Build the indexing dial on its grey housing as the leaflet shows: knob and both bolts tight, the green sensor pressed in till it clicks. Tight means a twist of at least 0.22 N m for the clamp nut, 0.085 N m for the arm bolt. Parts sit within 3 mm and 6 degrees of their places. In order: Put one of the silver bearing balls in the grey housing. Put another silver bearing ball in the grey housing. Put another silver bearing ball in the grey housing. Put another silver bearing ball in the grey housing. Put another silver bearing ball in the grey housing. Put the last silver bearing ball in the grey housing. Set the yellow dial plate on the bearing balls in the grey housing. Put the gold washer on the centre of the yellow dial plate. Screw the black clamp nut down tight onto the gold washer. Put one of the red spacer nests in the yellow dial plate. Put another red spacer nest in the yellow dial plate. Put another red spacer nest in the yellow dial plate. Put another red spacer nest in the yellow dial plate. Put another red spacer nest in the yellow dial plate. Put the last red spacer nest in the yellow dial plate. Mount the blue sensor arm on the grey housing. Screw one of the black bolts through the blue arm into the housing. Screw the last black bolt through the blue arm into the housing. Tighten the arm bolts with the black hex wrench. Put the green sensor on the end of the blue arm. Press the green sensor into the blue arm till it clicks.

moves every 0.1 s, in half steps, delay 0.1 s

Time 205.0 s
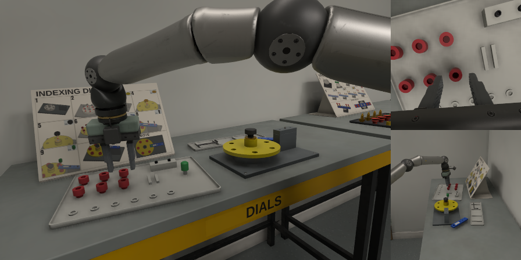C513 R453551376498599514599500516042e535486329

R500522500
R499534498
R498538501
R498534501
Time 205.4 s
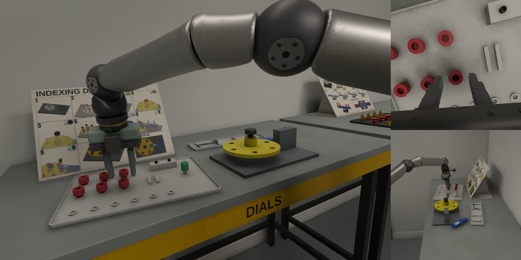C513 R453558376498599514599500516042e535488328

R500526500
R502514499
R500504500
hold
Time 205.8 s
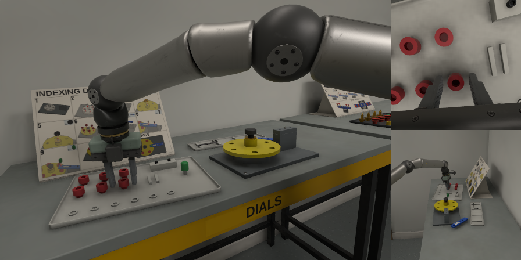C513 R453561376498599514599500516042e534490328

R500500500500500500460
R500500500500500500460
R500498500500500500463
hold
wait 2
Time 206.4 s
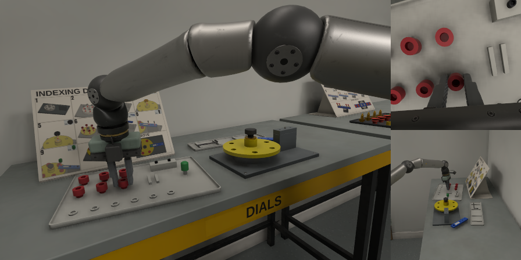C513 R453561376498599514599500516025e534490328

R500490500
R502480501
R517468510500498500500
R535460521500496500500
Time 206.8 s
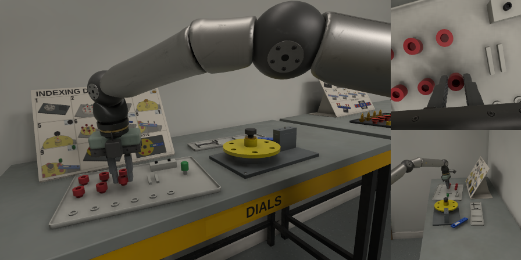C513 R454558377498599514599500516025e535488328

R560458535500492500500
R582464547500488500500
R594470552500488500500e543420496
R597474555500488500500e544430502
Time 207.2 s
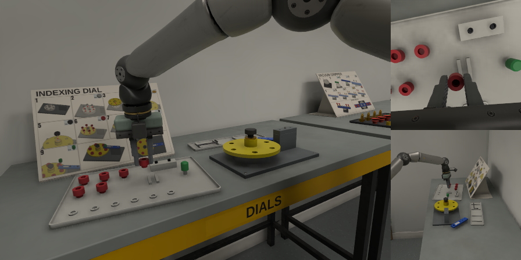C513 R468550385496599514597500523025e541473327

R597480555499486498500
R600484556499486498500
R600490556500488500500
R600492556502488499500
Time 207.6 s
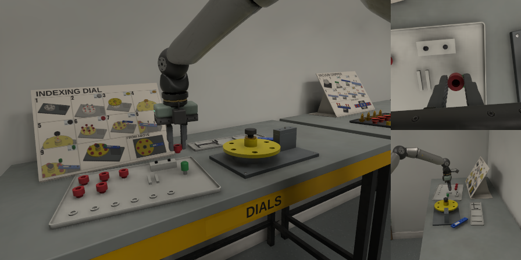C513 R490546398495599513595500533025e551458329

R600494556501486498500
R597496555499486498500
R598498557500488500500
R600500556500488500500
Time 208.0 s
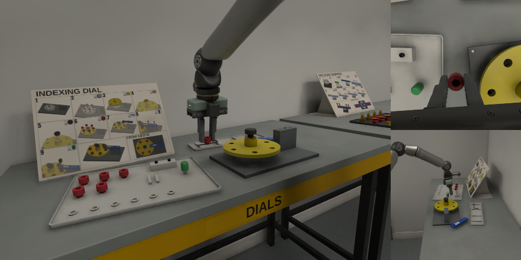C513 R511545411494599513591500542025e562450335

R600502556500486500500
R597502555500486500500
R590504551499488498500
R580506545499490498500
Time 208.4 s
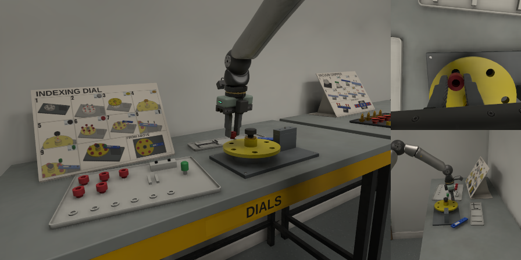C513 R535545424493599512585500552025e573444345

R558508533500494500500
R537508520500496500500
R517506510
hold
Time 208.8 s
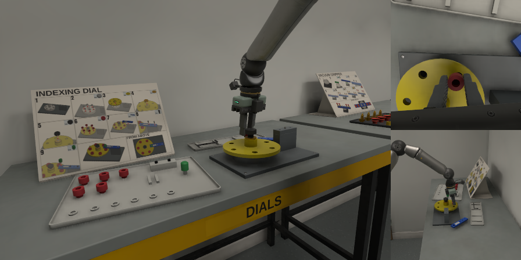C513 R544547430492599512583500555025e577444349

hold
R500510500
R502520499
R502522499
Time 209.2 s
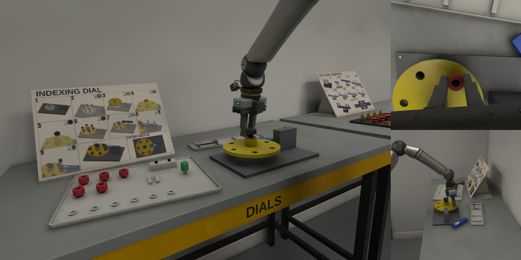C513 R544549430493599512583500555025e576445350

R500518500
hold
R500502500
hold
hold
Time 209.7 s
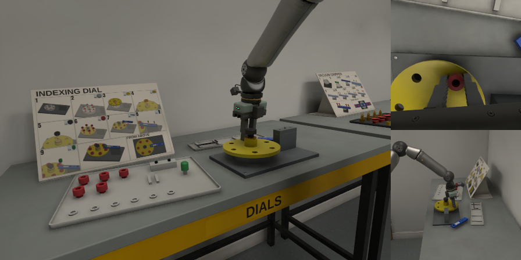C513 R544551430493599512583500555025e576446351

R500502500500500500510
R500502500500500500509
hold
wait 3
R500488500
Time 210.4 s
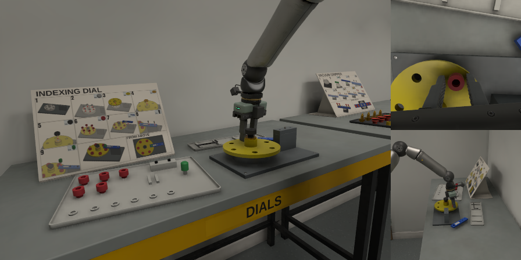C513 R544552430492599512583500555034e576446351

R498476499
R482462495502496499500
R461458488502494501500
R428468473502488501500
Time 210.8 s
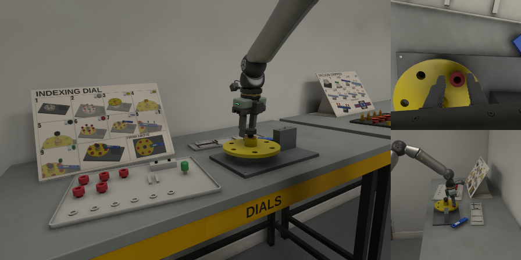C513 R542545429492599512582499557034e576444348

R398482463502484501503
R381494458502482501500
R381498458503480503500
R383500457503480503500
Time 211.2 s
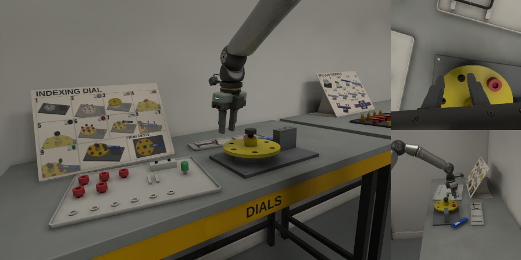C513 R523542422490599513576499565037e571445344

R381502456503480503500
R379504456504480505500
R381506458504482505503
R384510459501482504500
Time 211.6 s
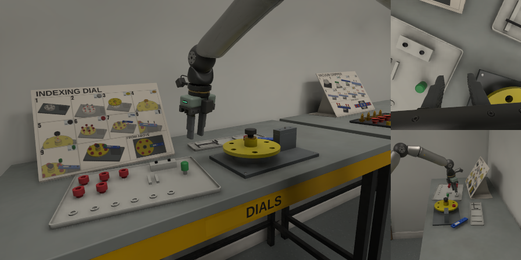C513 R493542410485598513564500577037e559454341

R381516458501480504500
R381520458503480503500
R383520457504482505500
R391524461502482506500
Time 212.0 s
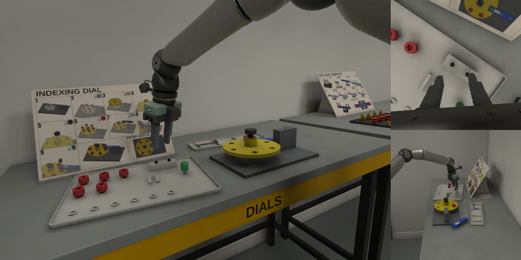C513 R467546401481597512552499585040e548469341

R405524467501484504500
R428520473501488504500
R453514480501492504500
R477506492
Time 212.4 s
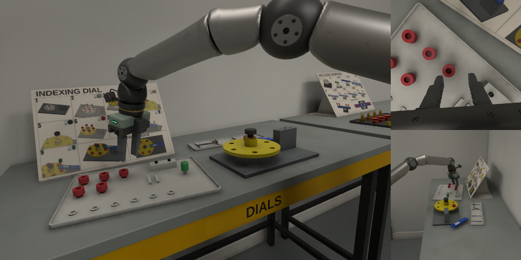C513 R450550394478597511544500590040e541482342

hold
hold
hold
R500510500
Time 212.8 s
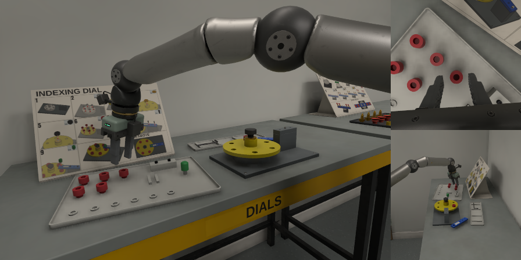C513 R447551393477597511542500591040e540486343

R500522500
R500534500
R500538500
R500534500
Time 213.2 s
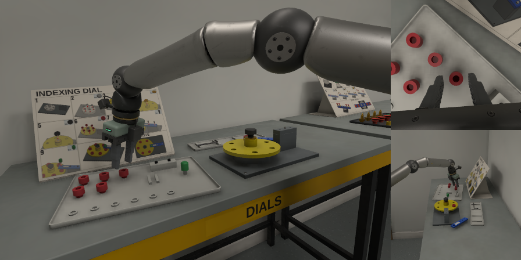C513 R447555393476597511542500591040e540487343

R500526500
R500514500
hold
hold
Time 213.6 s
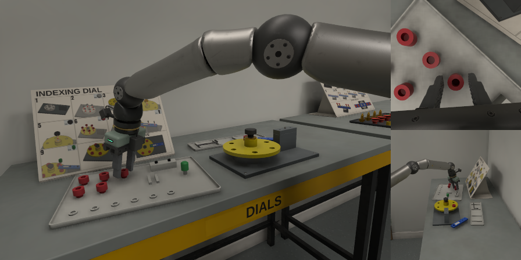C513 R447561393476597511542500591040e539489343

R500498500500500500460
hold
hold
hold
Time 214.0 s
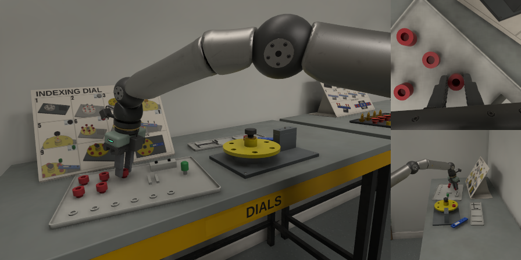C513 R447561393476597511542500591025e539488343

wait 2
R500490500
R502480501
R519464507500504500500
R542456515500510500500
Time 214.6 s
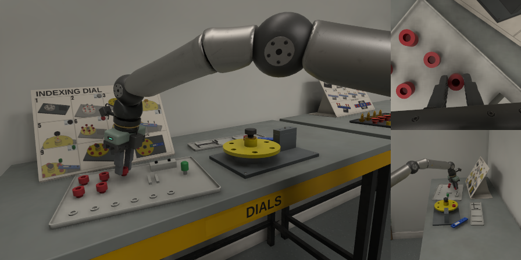C513 R447559393476597511542500591025e539487343

R572454525500516500500e532414480
R597460534500520500500
R609468539499522498500
R616476541499524498500
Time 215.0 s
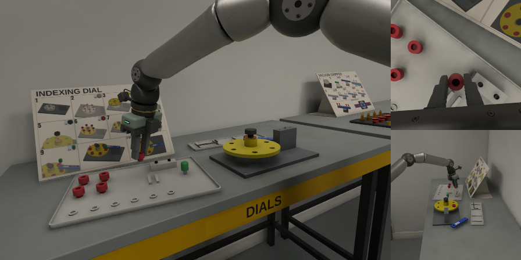C513 R462549398477596514552500585025e547470339

R616484539499524498500
R616486539499524498500
R616492541499526498500
R616498541500526500500
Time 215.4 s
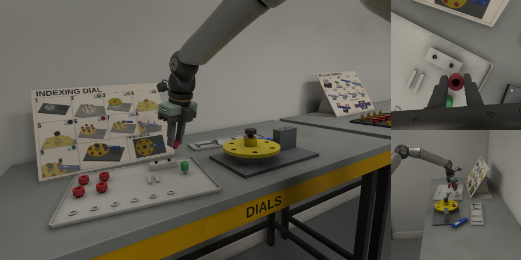C513 R487545407480597517566500575025e558454338

R618500541500524500500
R616500539501524498500
R607502538499524498500
R595506533500520500500
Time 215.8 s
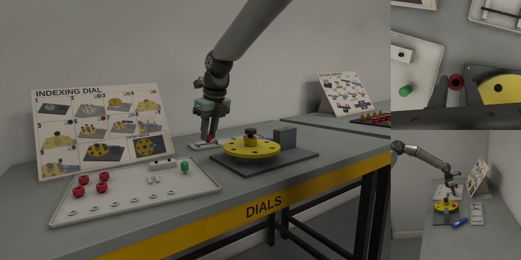C513 R513545417484596521579500561025e568446339

R572510525500514500500
R546510514499510498500
R521506506
R505502503500502500500
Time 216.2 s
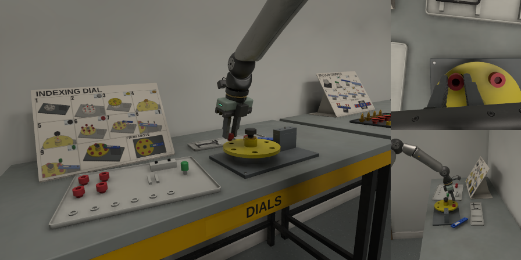C513 R529547423487597522586500550025e573443341

hold
R500500500
R500502500
R500510500
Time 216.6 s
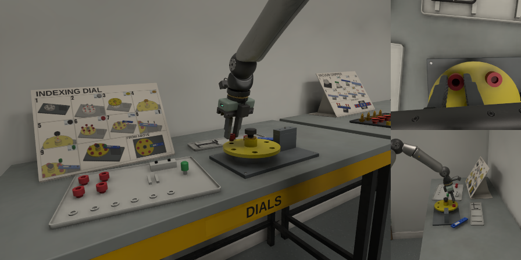C513 R529547423487597522587500550025e573443341

R500518500
R500520500
R500518500
hold
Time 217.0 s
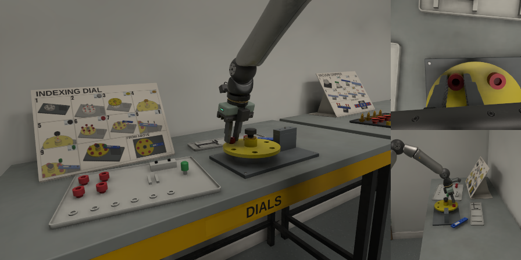C513 R529551423487597522587500550025e572444343

hold
R500502500500500500510
R500502500500500500509
hold
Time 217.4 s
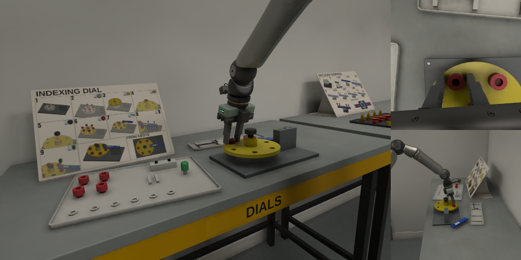C513 R530551423487597522587500550034e572444343

hold
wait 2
R498488501
R498474499
R485462492500496500500
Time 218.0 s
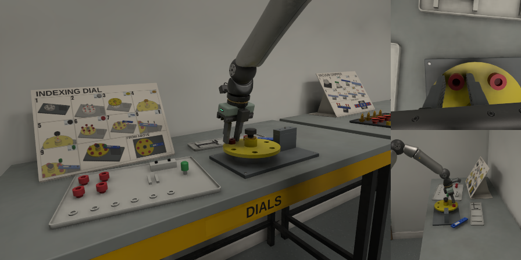C513 R529549423487597522587500550034e572444342

R465458481500492500503
R433468463500484500500
R404482449500478500500
R391494442500476500500
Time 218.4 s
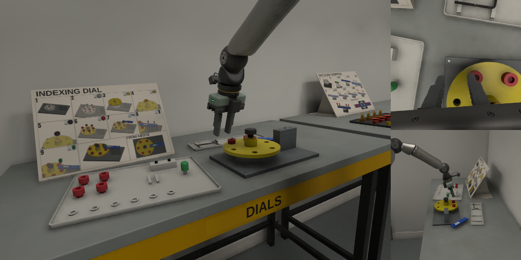C513 R515542415484597521580500560037e571443337

R391498440500474500500
R391500440500474500500
R388502439500474500503
R388504439500474500500
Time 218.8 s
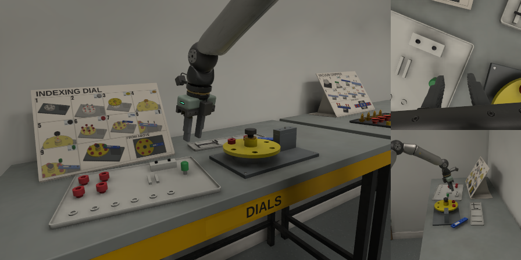C513 R494541403481597518569500572037e565447334

R391506440501476502500e452542485
R391512440501476502500
R391516440500474500500
R391518442500474500500
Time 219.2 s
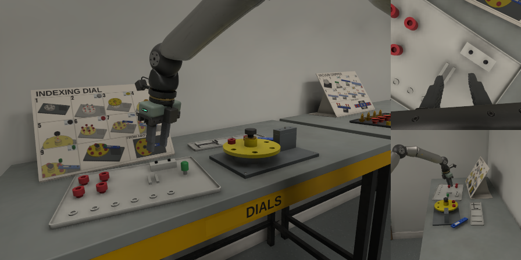C513 R467544388478597514552500586040e551459331

R393522442500476500500
R401524446501478502500
R411526453501480502500
R433520463499484502500
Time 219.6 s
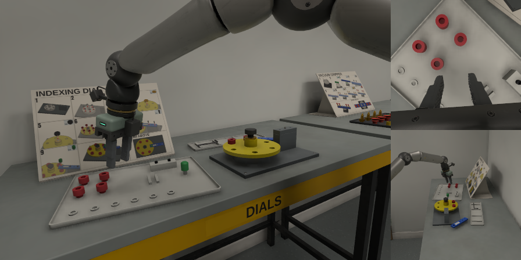C513 R446549375476597510536499593040e540476332

R457514475498490501500
R480506489500494500500
R493502498501498502500
hold
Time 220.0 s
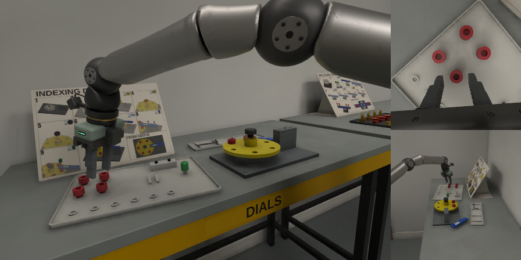C513 R440551372476597508531500595040e537484333

hold
R500510500
R500522500
R498534501
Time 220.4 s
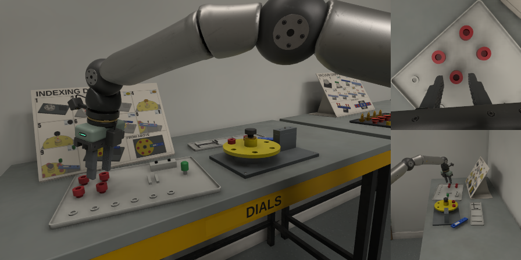C513 R440552372475597508532500595040e538483333

R501538502
R501534502
R500524500
R500514500
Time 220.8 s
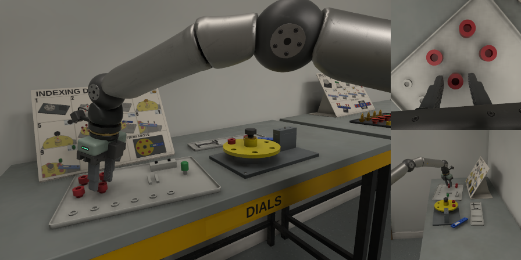C513 R440560372475597508532500595040e537486333

hold
hold
R500500500500500500460
hold
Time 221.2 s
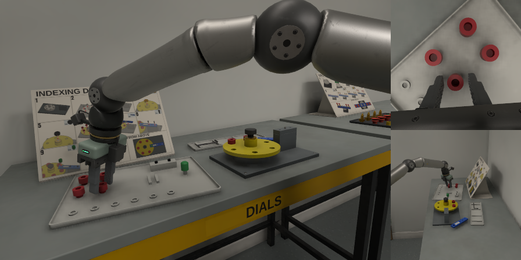C513 R440561372475597508532500595040e536486333

hold
hold
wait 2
R500490500
R502478501
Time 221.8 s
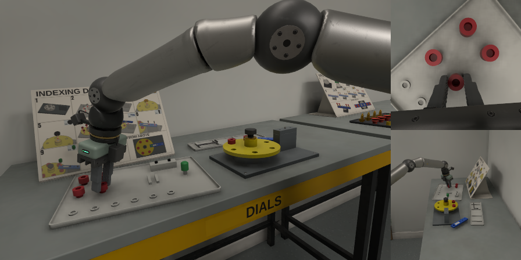C513 R440560372475597508532500595025e536486333

R516460506500498500500
R536444515
R561430524500496500500
R582426532499492498500
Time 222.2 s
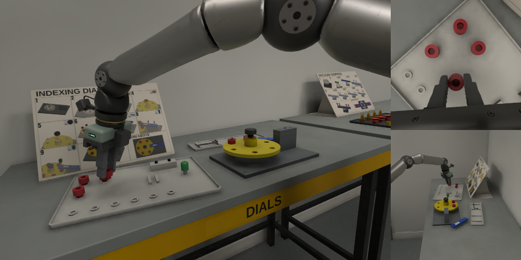C513 R445551375475596508530500595025e540479332

R596428537499492498500
R599434538499492498500
R603442539499492498500
R606450542500492500500
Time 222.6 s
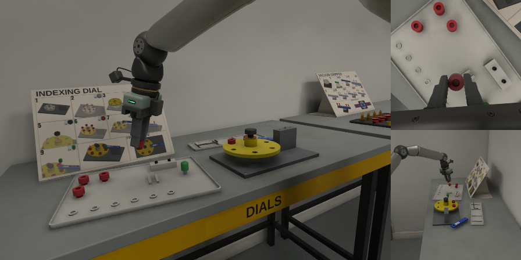C513 R469534384474596506524500597025e558453334

R608460543500490500500
R613468544499490498500
R613476544499492498500
R613484544499492498500
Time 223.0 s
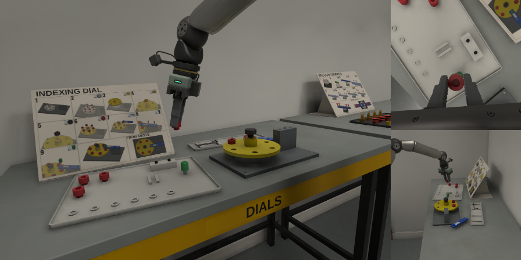C513 R490527393474596505518500598025e570443336

R615492545499490498500
R618498547500490500500
R617500545500490500500
R615500545499490498500
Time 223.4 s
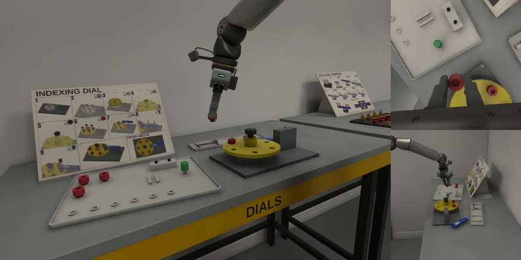C513 R519526404473596503509500600025e588434339

R615504545499490498500
R613512544500490500500
R610526543500492500500
R604544541500492500500
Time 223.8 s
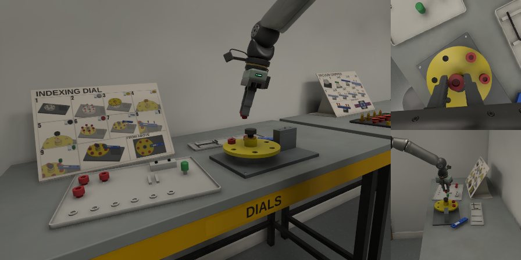C513 R541527413473596501503500600025e595432341

R582566532500494500500
R557578523499496498500
R529570512
R512550505
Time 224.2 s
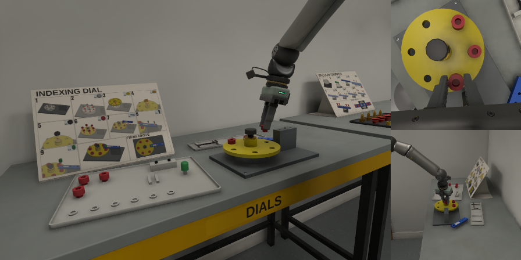C513 R557542420474597499498501600025e598434349

R504524501
R500506500
hold
hold
